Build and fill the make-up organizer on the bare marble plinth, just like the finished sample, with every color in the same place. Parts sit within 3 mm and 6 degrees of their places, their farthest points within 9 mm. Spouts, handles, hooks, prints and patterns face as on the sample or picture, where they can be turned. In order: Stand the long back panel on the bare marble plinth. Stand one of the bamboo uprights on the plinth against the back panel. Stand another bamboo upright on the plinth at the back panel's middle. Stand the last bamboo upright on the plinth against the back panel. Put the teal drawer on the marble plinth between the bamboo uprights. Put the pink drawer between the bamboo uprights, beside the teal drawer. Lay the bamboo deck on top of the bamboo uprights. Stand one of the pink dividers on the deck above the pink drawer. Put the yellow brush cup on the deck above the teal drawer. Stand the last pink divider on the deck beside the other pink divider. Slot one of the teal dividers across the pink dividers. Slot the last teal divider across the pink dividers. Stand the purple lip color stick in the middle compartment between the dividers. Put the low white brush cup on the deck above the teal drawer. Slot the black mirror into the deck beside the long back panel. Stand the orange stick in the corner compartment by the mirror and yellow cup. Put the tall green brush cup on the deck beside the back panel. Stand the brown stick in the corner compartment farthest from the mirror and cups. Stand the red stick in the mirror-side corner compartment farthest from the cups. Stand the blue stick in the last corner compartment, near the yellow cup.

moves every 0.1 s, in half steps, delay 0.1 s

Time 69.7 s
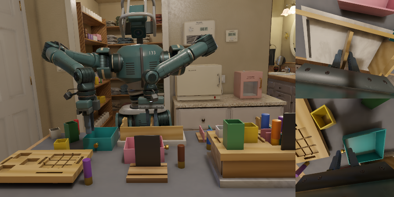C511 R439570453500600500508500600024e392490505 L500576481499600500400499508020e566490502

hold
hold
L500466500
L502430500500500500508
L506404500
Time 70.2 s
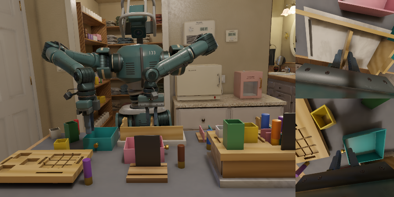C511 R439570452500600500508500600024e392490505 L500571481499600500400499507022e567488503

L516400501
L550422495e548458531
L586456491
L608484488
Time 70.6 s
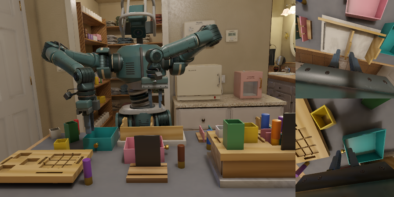C511 R439570453500600500508500600024e392490505 L508553480499600500400499508028e573479508

L613498486
L613504486
L612506488
L613504488e567512552
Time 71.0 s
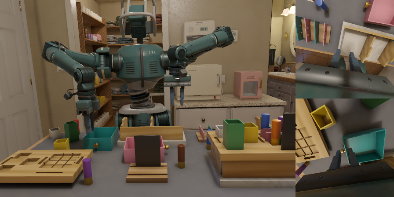C511 R439570453500600500508500600024e392489505 L534552477499600500400499508028e595481520

L613504486e559512553
L613504486e555516553
L611504486e549520549
L613502486e543518548
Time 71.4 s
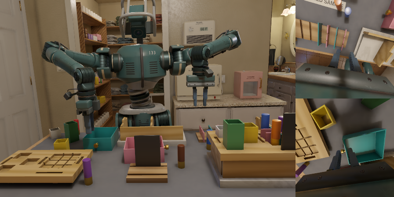C511 R439570453500600500508500600024e392489505 L558553474499600500400499508028e607485531

L613504486e536518544
L613504488e530518540
L611504488e526518537
L613504486e520516529
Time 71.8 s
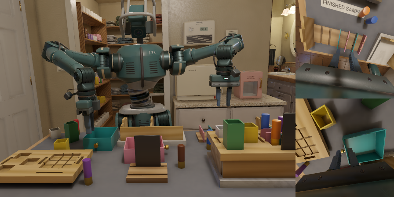C511 R439570453500600500508500600024e392489505 L580554471499600500400499507028e612487538

L613504486
L613504486498500498500
L609506486
L596518489
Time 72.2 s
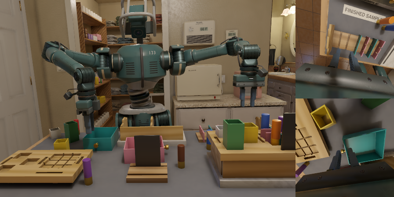C511 R439570453500600500508500600024e392490505 L607555468500600499400500507028e616492543

L578530490
L548532493
L520524497
L502512500
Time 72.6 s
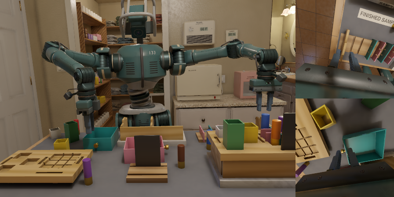C511 R439570453500600500508500600024e392490505 L618560467500600499400500508028e616495542

hold
hold
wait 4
L500512500
L502528500
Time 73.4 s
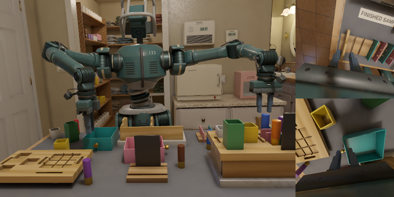C511 R439570453500600500508500600024e392490505 L618561467500600499400500507028e616495542

L502546500
L500558500e497514490
L500554500e495508488
L500544500e495508488
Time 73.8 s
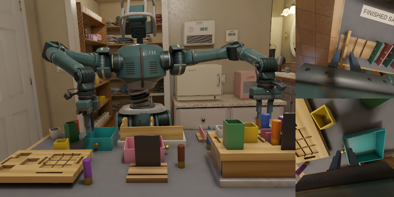C511 R439570453500600500508500600024e392489505 L618571467500600499400500508028e616498540

L500526500e498508492
L500514500e500506498
hold
hold
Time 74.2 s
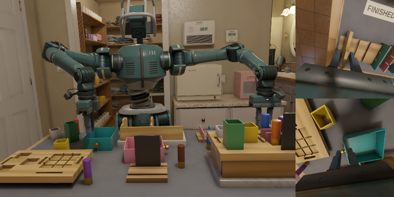C511 R439570453500600500508500600024e392490505 L618576467500600499400500508028e615499539

hold
L500500500500500500472
hold
hold
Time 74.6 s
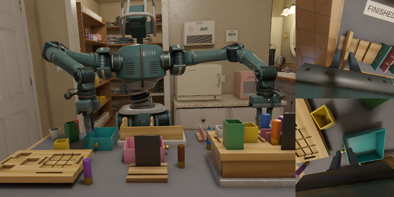C511 R439570453500600500508500600024e392490505 L618576467500600499400500507019e616499539

hold
hold
hold
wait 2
L498472500
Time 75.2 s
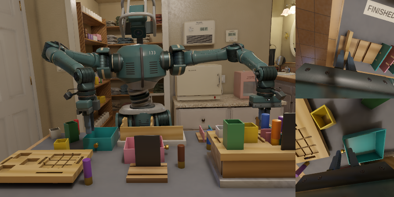C511 R439570453500600500508500600024e392490505 L618576467500600499400500507007e616499539

L494444500
L476424503
L452422507
L424438508502500500500
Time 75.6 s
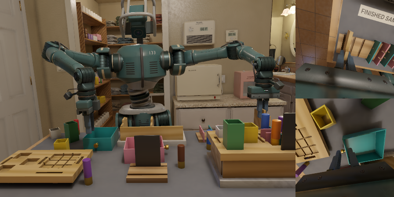C511 R439570453500600500508500600024e392490505 L613562467500600499400501507007e616494542

L404460511
L395474514
L395476514502500502500e487476485
L395476514
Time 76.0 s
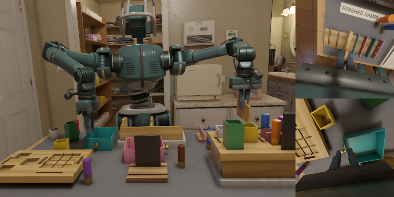C511 R439570453500600500508500600024e392490505 L592555470500600500400500507007e615490541

L394474512502500500500
L393476514502500500500
L395476514
L394476512502500502500
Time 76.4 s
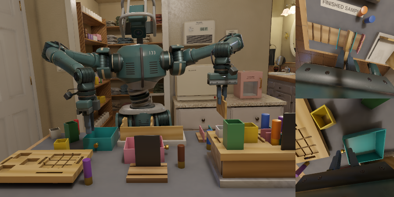C511 R439570453500600500508500600024e392490505 L569550473501600501400501507007e610486535

L394474512e460470458
L395476514e454468456
L397478514502500500500e450470457
L398490512e447480455
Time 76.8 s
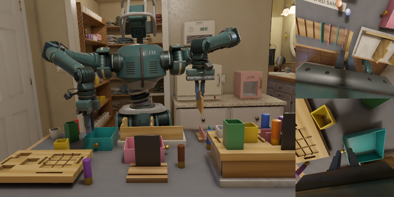C511 R439570453500600500508500600024e392489505 L547545476500600502400500507007e601479526

L406510509e447490455
L436552508e464512462
L470586504e480530471
L492596500
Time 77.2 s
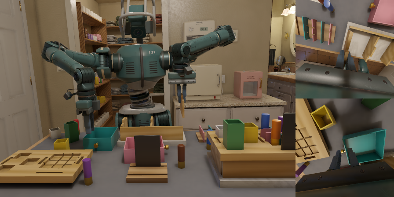C511 R439570453500600500508500600024e392490505 L533555477500600503400500507007e593481518

L500582500
L502556500
L500532500500500500500
hold
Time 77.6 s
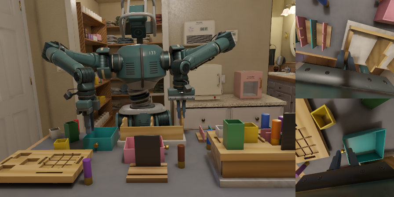C511 R439570453500600500508500600024e392490505 L533568477500600503400500507007e592487515

hold
hold
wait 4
L498506502
L494512504
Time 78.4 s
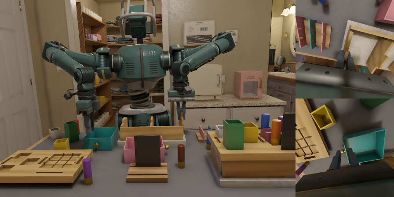C511 R439570453500600500508500600024e392490505 L533568477500600503400500507007e592487515

L494514504
L498512502
L500510500
L500510500
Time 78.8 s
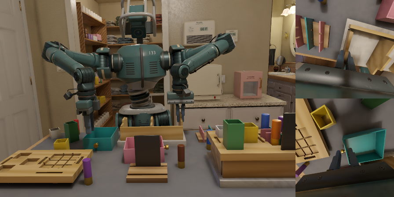C511 R439570453500600500508500600024e392490505 L532571478500600503400500507007e591488514

L500508496
L500506496
L500508496498500500500
L500512498494500500500
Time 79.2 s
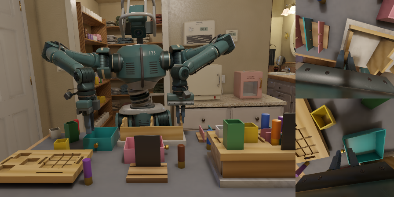C511 R439570453500600500508500600024e392490505 L532572478500600503400500507007e591489514

L500514502494500500500
L502514504494500502500
L502516502
L502516500
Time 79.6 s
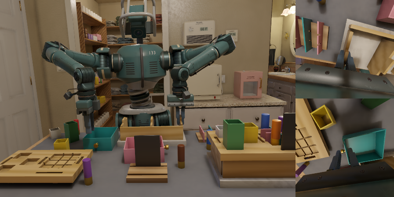C511 R439570453500600500508500600024e392490505 L532574478499600499400499508007e592490514

L500514500
hold
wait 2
L500518500
L500526500
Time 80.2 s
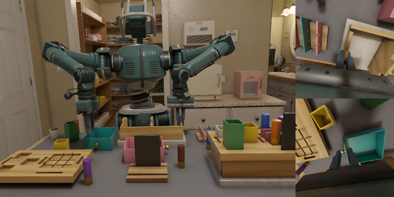C511 R439570453500600500508500600024e392490505 L532575478499600499400499507007e592490514

L502528502
hold
L502518502
L502508502
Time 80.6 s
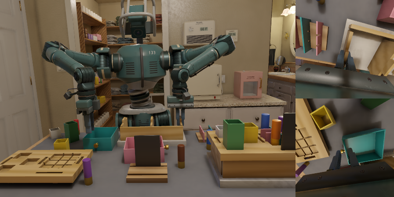C511 R439570453500600500508500600024e392490505 L532575478499600498400499507007e592490514

L502506502
L502506502502500500513
hold
L500504500
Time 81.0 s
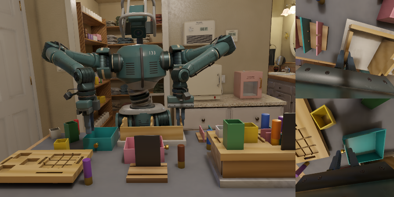C511 R439570453500600500508500600024e392490505 L532575478499600499400499507015e592491514

hold
hold
hold
R500514502
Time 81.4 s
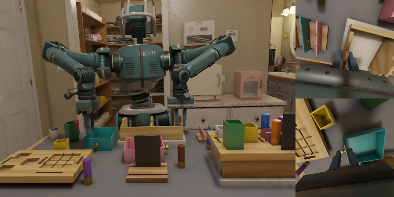C511 R439570453500600500508500600024e392490505 L532576478499600499400499507020e592491514

R498528502
R498542502
R500548500
R502544500
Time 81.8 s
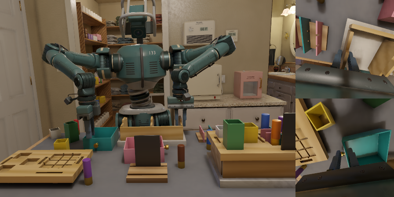C511 R439578453500600500508500600024e392493503 L532576478499600499400499507020e592491514

R500534498
R500520498
R500512500
hold
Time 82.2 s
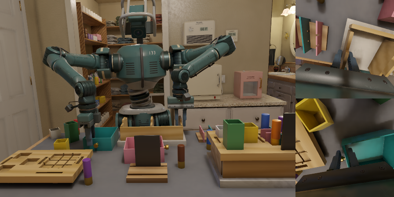C511 R439583453500600500508500600024e393496503 L532576478499600499400499507020e592490514

hold
R500500500500500500476
hold
hold
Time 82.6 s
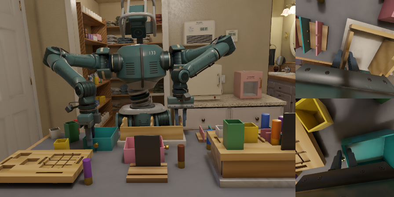C511 R439583453500600500508500600010e393496502 L532576478499600499400499507020e592490514

hold
hold
hold
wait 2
R500472500 L500470500e500478506
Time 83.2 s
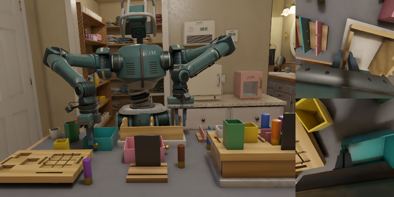C511 R439583453500600500508500600003e393496502 L532576478499600499400499507020e592491514

R502444502500496500500 L500436500
R508418508500486500500 L504410498500502500500
R513414515500476500500 L512404493500504500500
R519422517500468500500 L529406476500512500500
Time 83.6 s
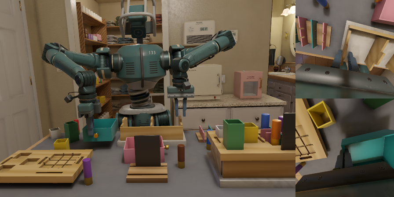C511 R441569454500600499499501600003e391489505 L533559477499600499400499509020e594483518

R521438519502464500500 L544416464500520500500
R523450519502464500500e502476506 L558424455500524500500
R523458521500464500500e502476506 L561430451500526498500
R523468521500462500500e502484504 L563432448500528498500
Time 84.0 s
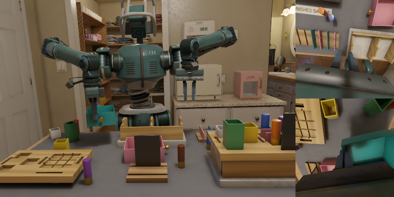C511 R445557458500600500473500596003e391484507 L544542468499600499403500525020e597479522

R521480519502462500500e504492500 L561438449500528500500
R521492519502462500500e506496498 L555458453500524500500
R523496519500462500500 L548478461500520498500
R523498519500462500500 L527494478500512498500
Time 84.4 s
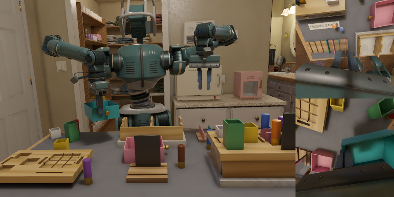C511 R450555462500600500447500585003e392483507 L556533459499600499409500541020e597479523

R521498519502464498500 L510498491
R521498519502464498500
R521498521500462500500
R523498521500462500500
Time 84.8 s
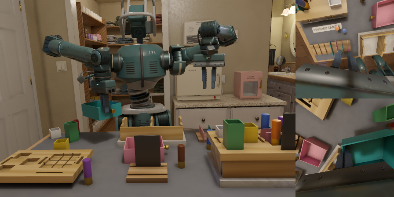C511 R454554466500600500428500570003e392483506 L557532458500600499410500543020e597479522

R523498519500462500500
R521498519500464500500
R521498519500464500500
R521496521502462500500
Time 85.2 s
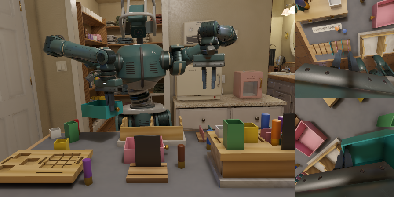C511 R459554470500600500410500544003e394483505 L557532458500600499410500543020e597479522

R521496519502462502500
R521498519500462502500
R523498519500462500500e514492495
R523498521500464500500
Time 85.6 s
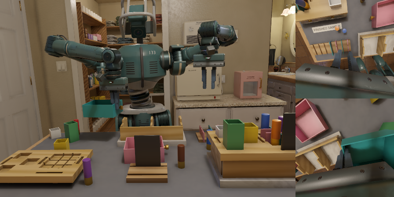C511 R463553474500600500402500521003e396483504 L557532458500600499410500543020e597479522

R523496519500464500500
R521496519500462500500
R519498517500464500500
R513500511500478500500
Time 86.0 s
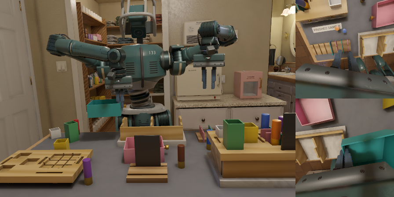C511 R468553478500600500400500493003e399482503 L557532458500600499410500543020e597479522

hold
R500498502
hold
R502498502500498502500
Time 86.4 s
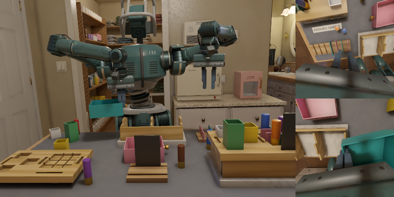C511 R469553479500600500401500487003e399483502 L557532458500600499410500543020e597479522

R508498508500484502500
R517498515500470500500
R521498519500464500500
R523498519500462500500
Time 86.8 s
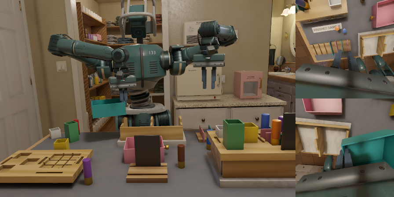C511 R471553481500600500404500473003e401483502 L557532458500600499410500543020e597479522

R523498519500462500500
R521498519500462500500
R521498519500462502500
R521496519500464502500
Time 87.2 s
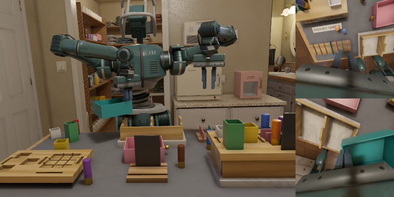C511 R476552485500600500415500447003e404483500 L557532458500600499410500543020e597479522

R523496521500464500500e520494495
R521498521500462500500e518494495
R521498519500462500500
R521498519500462500500
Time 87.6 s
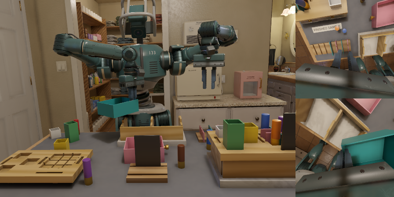C511 R481552489500600500435500424003e409483498 L557532458500600499410500543020e597479522

R521498519500462500500
R521496519500462502500
R521496519500464502500
R523498519500464500500
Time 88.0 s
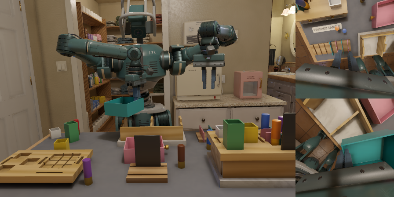C511 R486551493499600501459500409003e413483497 L557532458500600499410500543020e597479522

R523498519500462500500
R521500519500464500500
R519512517500468500500
R517526515500472500500
